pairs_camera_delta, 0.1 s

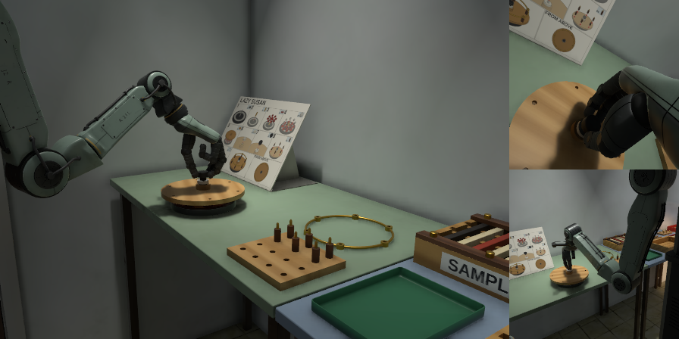R -141 5 1190, -1 97 24, 96 -6 28, 21, tips 14 33 147, 32 72 149, 8 74 150, -14 52 67. Base. Camera 380, 1 -97 -23

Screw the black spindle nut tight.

position x=+0 y=+0 z=-1 rotation rx=-0.4 ry=+8.8 rz=+2.1 grip=-15 thumb thumb_x=+10 thumb_y=+22 thumb_z=-6 index index_x=-2 index_y=-8 index_z=-3 middle middle_x=-1 middle_y=-15 middle_z=-6 ring ring_x=+0 ring_y=+0 ring_z=+0 | base forward=+0 left=+0 turn_left=+0.0
